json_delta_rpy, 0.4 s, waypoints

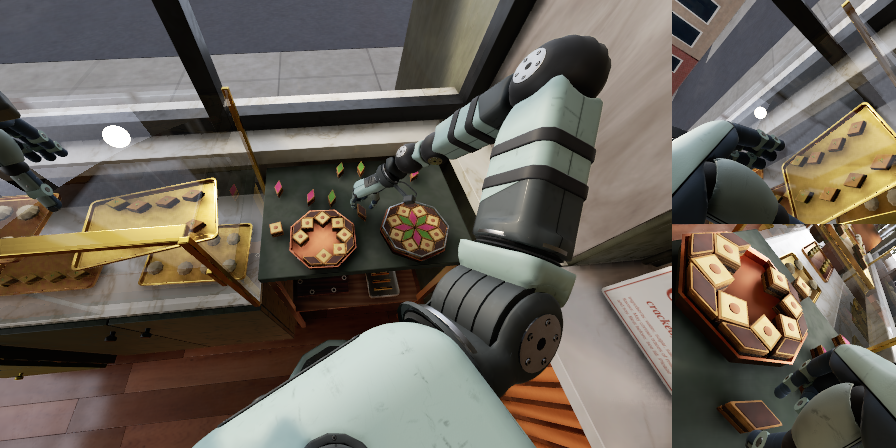R 439 -316 34, 1 -1 -100, 48 88 0, 21, tips 12 16 104, 13 62 106, 5 37 62, -8 34 56. L 471 166 393, 0 0 -100, -100 0 0, 81, tips 13 10 103, 18 -89 104, 3 -89 105, -11 -90 102. Base. Head -30 58. Camera 114 -35 616, 46 -26 -85, -50 -87 0

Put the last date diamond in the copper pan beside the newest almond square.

{"right": {"position": {"x": -0.3, "y": 1.0, "z": -6.7}, "rotation": {"roll": 0.0, "pitch": 0.0, "yaw": 0.1}, "grip": 0.25, "thumb": {"thumb_x": 0.2, "thumb_y": 0.0, "thumb_z": 0.0}, "index": {"index_x": 0.0, "index_y": -0.2, "index_z": 0.0}, "middle": {"middle_x": -0.8, "middle_y": 0.0, "middle_z": 0.2}, "ring": {"ring_x": 0.0, "ring_y": 0.0, "ring_z": -0.5}}, "left": {"position": {"x": 0.0, "y": -0.1, "z": 0.0}}, "base": {"forward": 0.1, "left": 0.1, "turn_left": 0.0}}
